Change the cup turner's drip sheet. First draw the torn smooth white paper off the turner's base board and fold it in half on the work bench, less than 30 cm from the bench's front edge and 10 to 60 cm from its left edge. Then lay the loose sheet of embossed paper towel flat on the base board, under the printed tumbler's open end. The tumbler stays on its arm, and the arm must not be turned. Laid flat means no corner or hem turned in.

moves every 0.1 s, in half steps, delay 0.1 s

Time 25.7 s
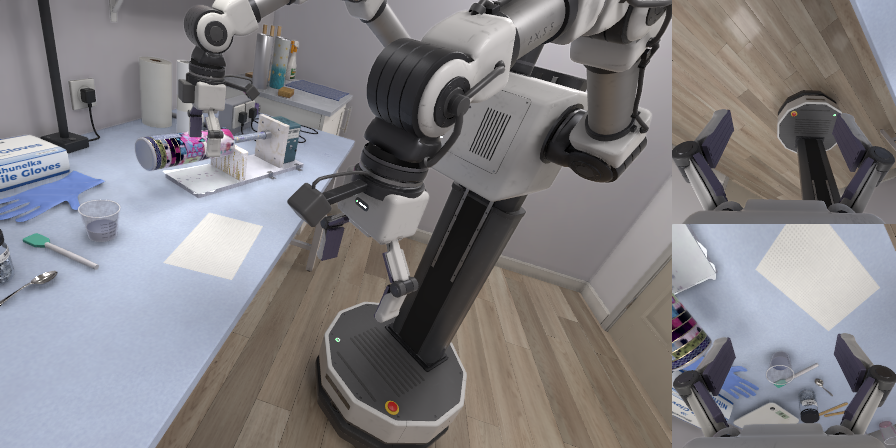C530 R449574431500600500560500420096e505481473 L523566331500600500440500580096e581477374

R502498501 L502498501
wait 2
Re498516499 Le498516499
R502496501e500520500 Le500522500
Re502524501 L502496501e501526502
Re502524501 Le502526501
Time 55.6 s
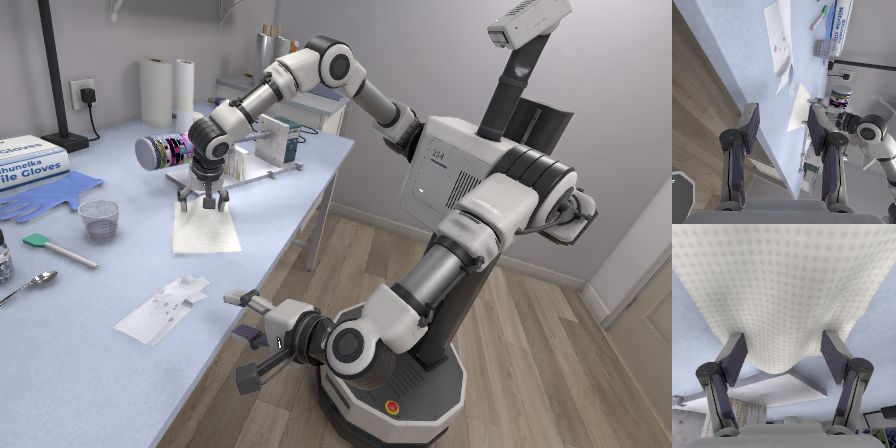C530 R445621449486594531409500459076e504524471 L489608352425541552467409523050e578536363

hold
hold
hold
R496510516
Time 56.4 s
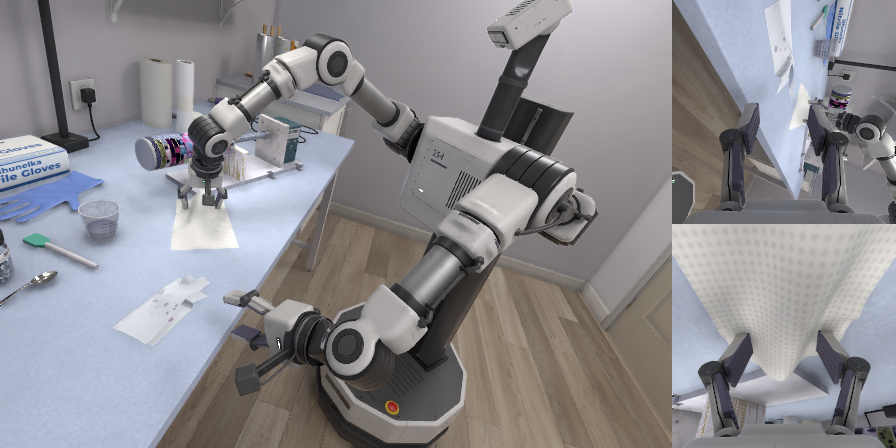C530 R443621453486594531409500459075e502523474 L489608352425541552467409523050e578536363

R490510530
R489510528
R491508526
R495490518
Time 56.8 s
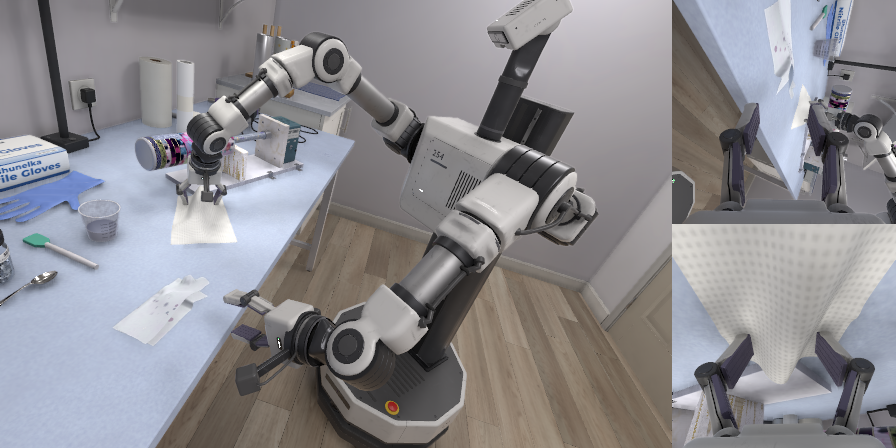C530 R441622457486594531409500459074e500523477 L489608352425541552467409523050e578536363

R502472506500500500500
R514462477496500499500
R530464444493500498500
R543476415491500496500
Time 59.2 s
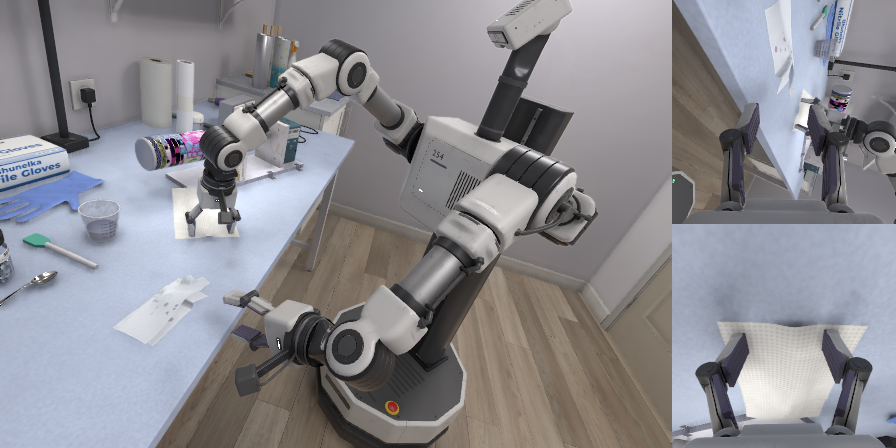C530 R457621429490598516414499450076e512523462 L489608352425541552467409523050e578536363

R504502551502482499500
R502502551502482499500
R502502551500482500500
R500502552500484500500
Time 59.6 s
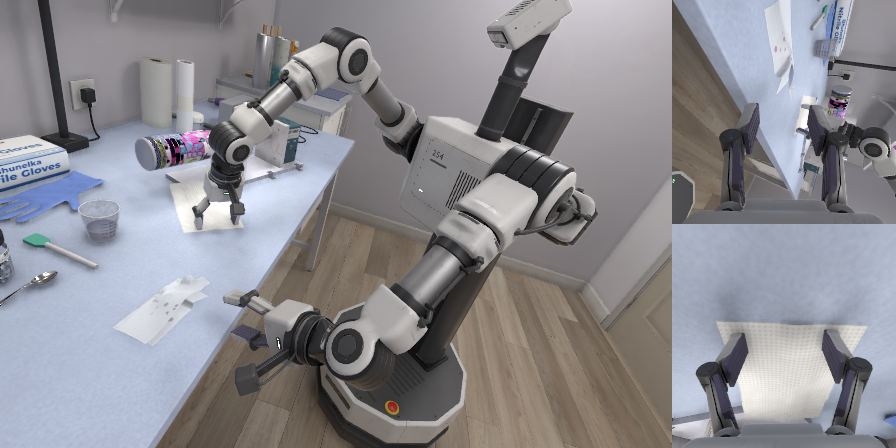C530 R458621437488598515420500440076e512517467 L489608352425541552467409523050e578536363

R501502549502484499497
R500502550502484499496
R500502550502484499509
R500504552502484499500
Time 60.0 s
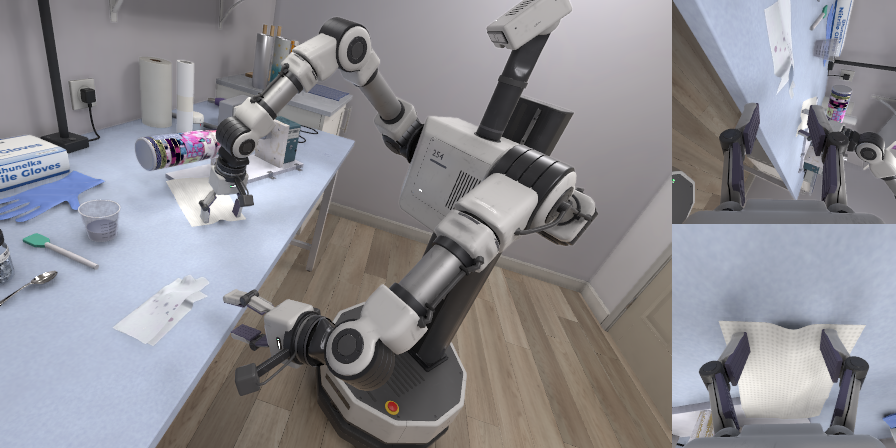C530 R458621446487598514426500432074e510513473 L489608352425541552467409523050e578536363

R500502550500484500500
R500502550500484500500
R498502551500484500500
R497502549502484501500
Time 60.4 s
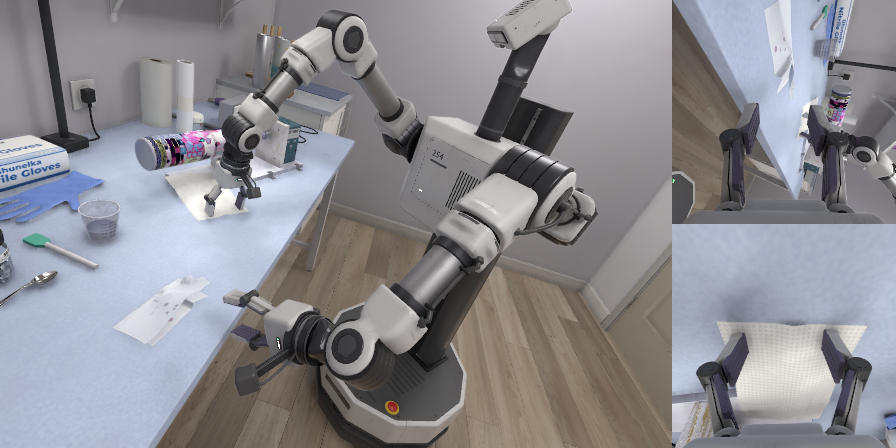C530 R457621455486598512434500425075e508509481 L489608352425541552467409523050e578536363

R497502549502484501500
R497502549502484501500
R496502551500486500500
R495502549500486500500
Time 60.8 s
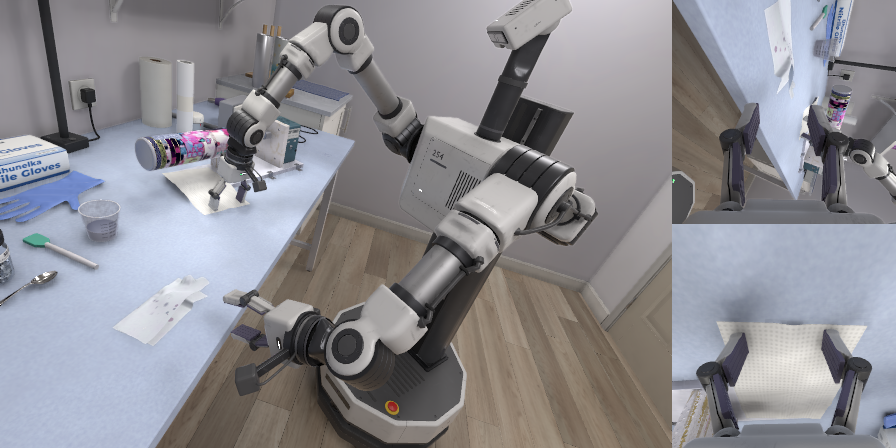C530 R456621463484598511441500419075e505507489 L489608352425541552467409523050e578536363

R495502549502486499500
R495502549502484499500
R495502547502486499500
R495502543501488502500
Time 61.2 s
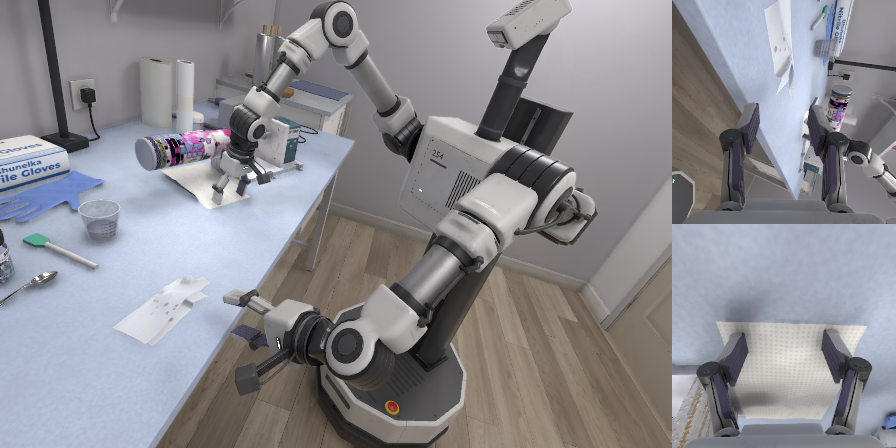C530 R455621472484598509449500414075e502506499 L489608352425541552467409523050e578536363

R497502534501490502500
hold
hold
hold
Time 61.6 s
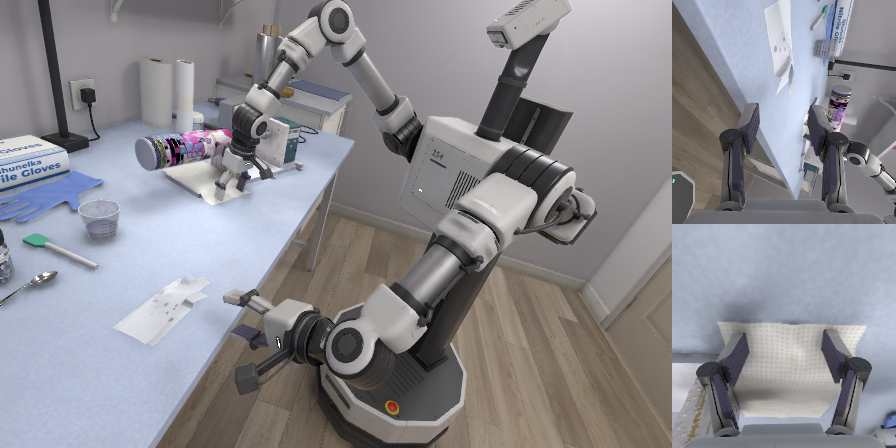C530 R455621476483598508453499412075e501506504 L489608352425541552467409523050e578536363

hold
hold
R504482501
R510462497502500499506
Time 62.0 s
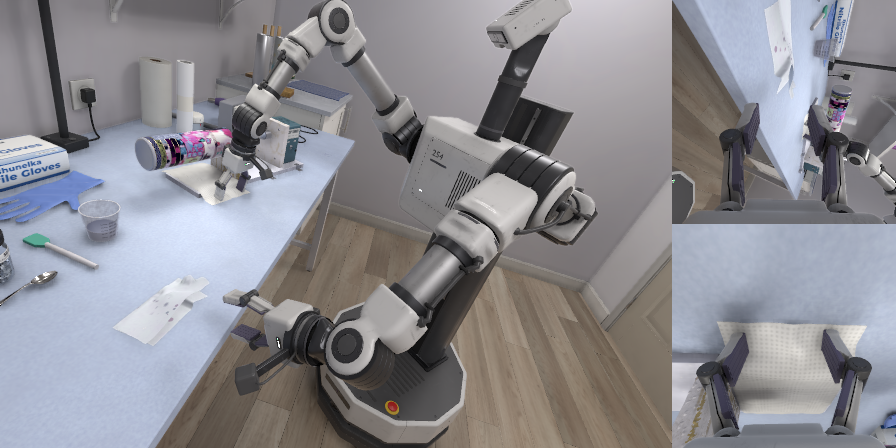C530 R455621476483598509453500412075e501505504 L489608352425541552467409523050e578536363

R525438487
R545426475500500500510
R561420464
R566424461500500500503
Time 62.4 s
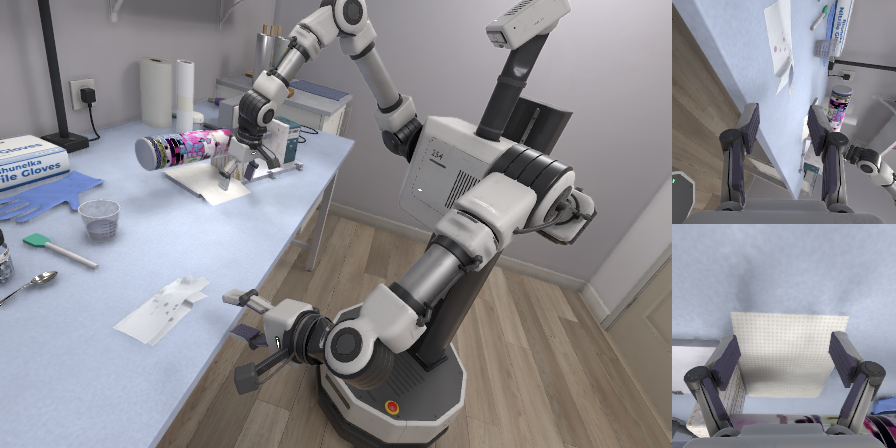C530 R462608472483598509453500412088e511496501 L489608352425541552467409524050e578536363

R555440466
R539458477
R520478490
R508490498
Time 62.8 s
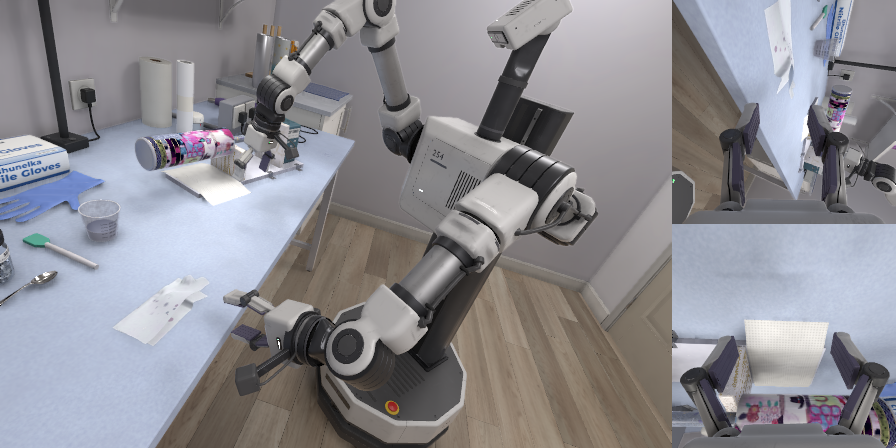C530 R470599467483598509453500412090e522489496 L489608352425541552467409523050e578536363

hold
hold
hold
hold
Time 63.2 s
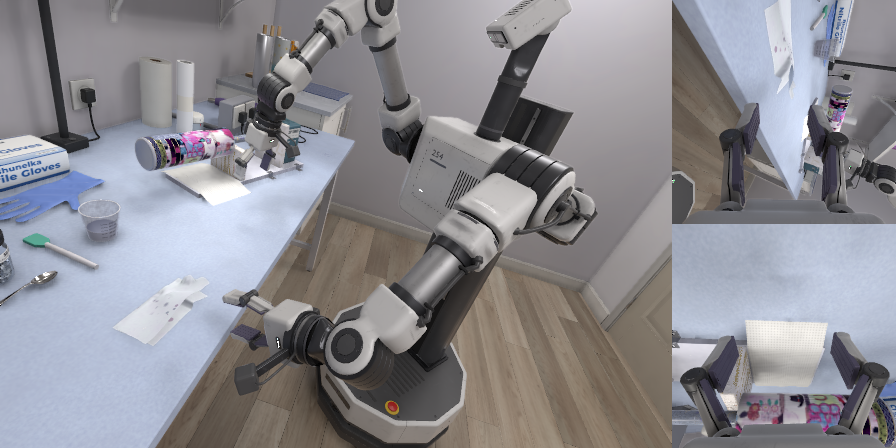C530 R469599467483598509453500412090e522489497 L489608352425541552467409523050e578536363

hold
hold
hold
hold
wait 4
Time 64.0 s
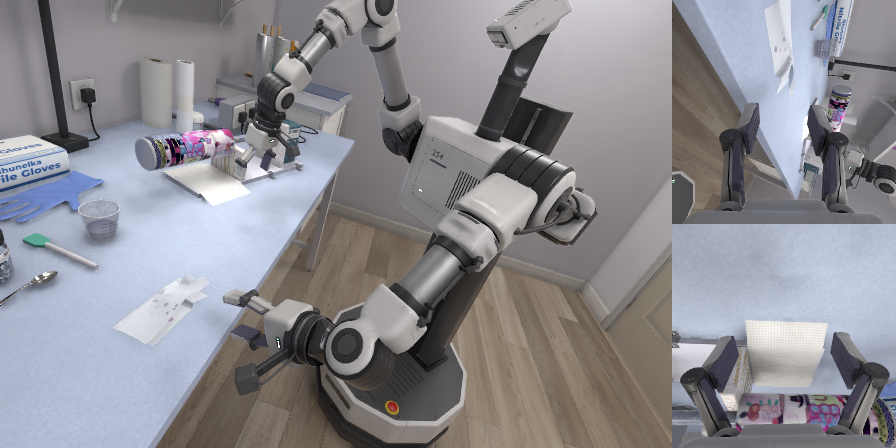C530 R469599467483598509453500412090e522489497 L489608352425541552467409523050e578536363

hold
hold
hold
hold
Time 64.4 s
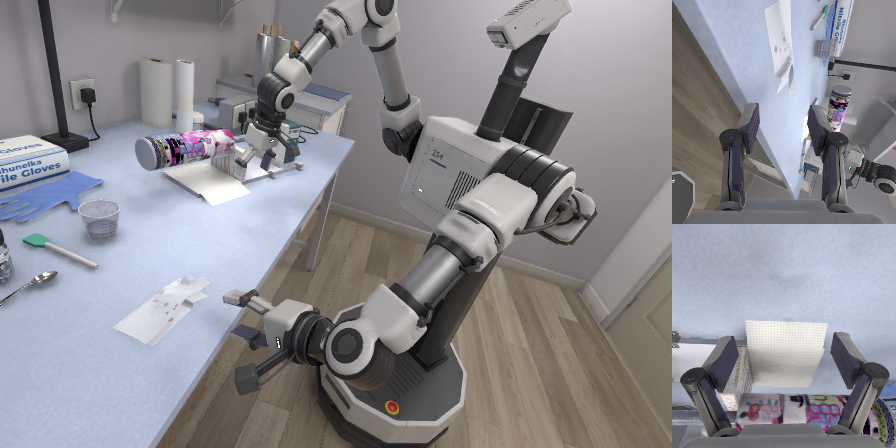C530 R469599467483598509453500412090e522489497 L489608352425541552467409523050e578536363

done
